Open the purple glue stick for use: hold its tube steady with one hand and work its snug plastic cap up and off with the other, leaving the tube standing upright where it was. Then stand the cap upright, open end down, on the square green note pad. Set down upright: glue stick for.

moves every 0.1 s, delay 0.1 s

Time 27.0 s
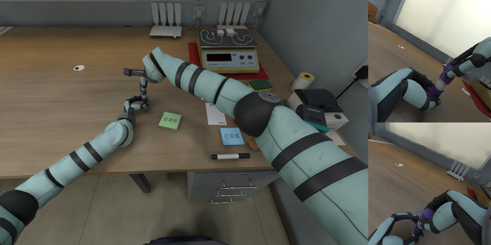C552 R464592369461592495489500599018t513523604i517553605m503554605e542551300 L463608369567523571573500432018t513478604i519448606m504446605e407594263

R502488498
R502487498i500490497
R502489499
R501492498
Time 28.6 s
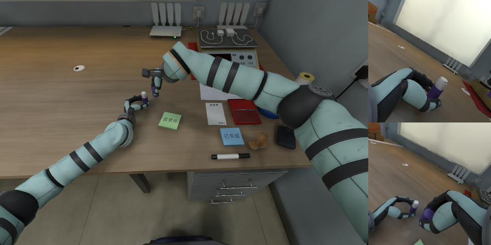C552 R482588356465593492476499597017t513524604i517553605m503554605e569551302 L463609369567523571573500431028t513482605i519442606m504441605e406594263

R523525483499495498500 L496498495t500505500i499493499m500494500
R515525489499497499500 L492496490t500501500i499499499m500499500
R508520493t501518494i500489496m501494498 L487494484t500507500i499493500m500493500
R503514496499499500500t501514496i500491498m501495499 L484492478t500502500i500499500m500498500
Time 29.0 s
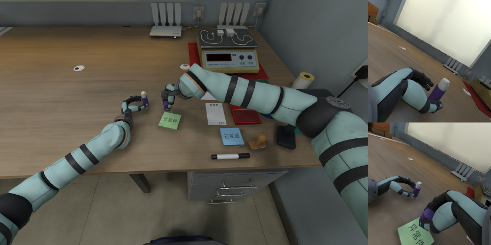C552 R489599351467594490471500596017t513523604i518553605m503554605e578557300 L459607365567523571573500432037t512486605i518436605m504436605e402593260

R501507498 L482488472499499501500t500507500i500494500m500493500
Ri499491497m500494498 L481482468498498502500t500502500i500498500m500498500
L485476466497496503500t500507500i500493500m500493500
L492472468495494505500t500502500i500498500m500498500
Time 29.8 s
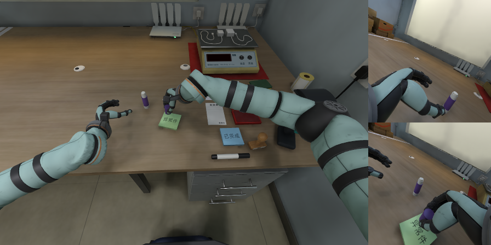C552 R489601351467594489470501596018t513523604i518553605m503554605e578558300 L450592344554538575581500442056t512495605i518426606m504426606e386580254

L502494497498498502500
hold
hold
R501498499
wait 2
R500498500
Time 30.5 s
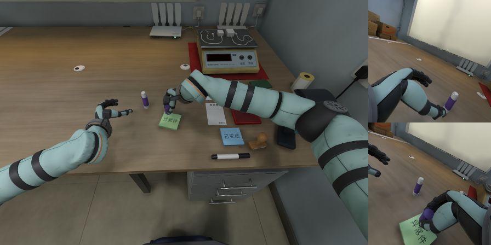C552 R489601351467594489470501596018t513523604i518553605m503554605e578558300 L451591343552541575582500443059t512497605i518425606m504425606e387579256

L501498499
hold
hold
R502504497501500499500
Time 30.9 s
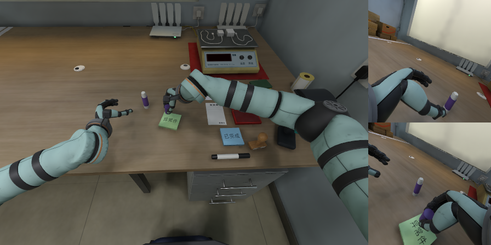C552 R489601351467594489470501596018t513523604i518553605m503554605e578558300 L451591343552541575582500443059t512497605i518425606m504425606e387579256

R502510496501500498500
R502513496
R503513496500500499500e499512497
R503512496
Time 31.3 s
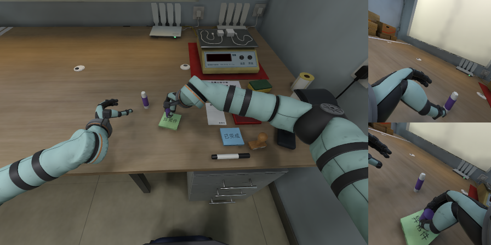C552 R490607350469595490470501596018t513523604i518553605m503554605e578561299 L451591343552541575582500443059t512497605i518425606m504425606e387579256

R501510497
R501507499
R501504499
hold
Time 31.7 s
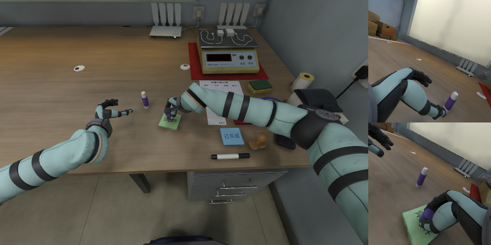C552 R490611349469595490470501595018t513523604i518553605m503554605e578564298 L451591343552541575582500443059t512497605i518425606m504425606e387579256

R501500499
R501499499
hold
Rt501511497i499493498m501495498
Rt500504499i500498499m500498499
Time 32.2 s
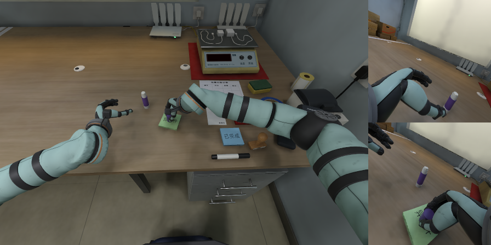C552 R490612349469595490470501596018t513523604i518553605m503554605e578564298 L451591343552541575582500443059t512497605i518425606m504425606e387579256

Rt500499500i500501500m500501500
Rt500499500i500501500m500502500
Rt500499500i500502500m500502500
Rt500498500i500502500m500503500
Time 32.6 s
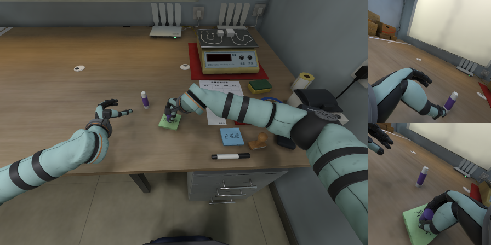C552 R490612349469595490470501596022t513521604i518555605m503556605e578564298 L451591343552541575582500443059t512497605i518425606m504425606e387579256

Rt500495500i500507500m500506500
Rt500492500i500510500m500509500
hold
Rt500496500
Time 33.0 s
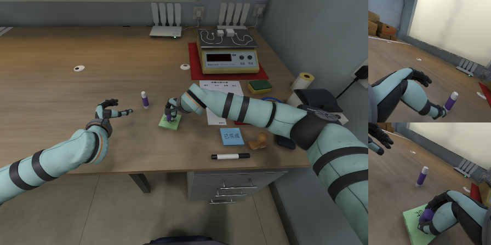C552 R490612349469595490470501596035t513515605i518563605m503563605e578564298 L451591343552541575582500443059t512497605i518425606m504425606e387579256

hold
hold
R501497499t500498500i500502500m500502500
R501491498t500496500i500504500m500504500
R502484498t500498500i500502500m500502500
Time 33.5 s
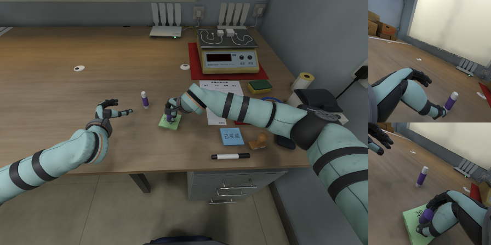C552 R490611349469595490470501596042t512512604i518566605m503567605e578563298 L451591343552541575582500443059t512497605i518425606m504425606e387579256

R503476497t500496500i500504500m500504500
R505469495t500498500i500502500m500502500
R509467492t500496500i500504500m500504500
R511468490i500502500m500502500
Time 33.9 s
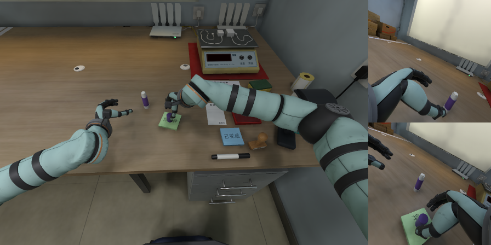C552 R492600348469595490471500596049t512509605i518570605m503570605e582556299 L451591343552541575582500443059t512497605i518425606m504425606e387579256

R511474491t500497500i500503500m500503500
R509482493
R505490496
hold
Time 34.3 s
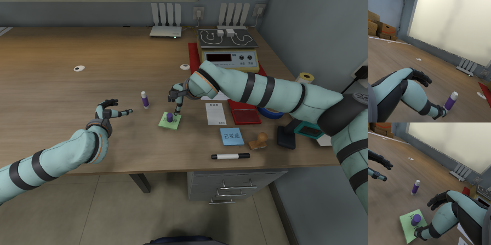C552 R496591345469595490471500596055t512506605i518573605m503573605e586551299 L451591343552541575582500443059t512497605i518425606m504425606e387579256

R501498499
hold
hold
hold
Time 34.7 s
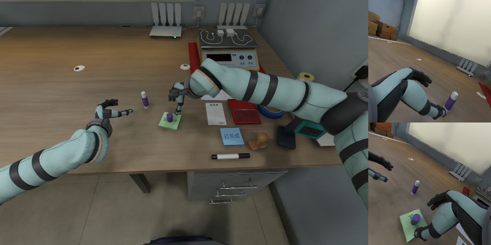C552 R496590344469595490470501596055t512506605i518573605m503574605e586550299 L451591343552541575582500443059t512497605i518425606m504425606e387579256

hold
hold
hold
hold
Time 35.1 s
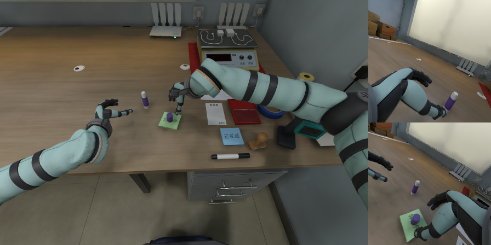C552 R496590344469595490470501596055t512506605i518573605m503574605e586550299 L451591343552541575582500443059t512497605i518425606m504425606e387579256

done
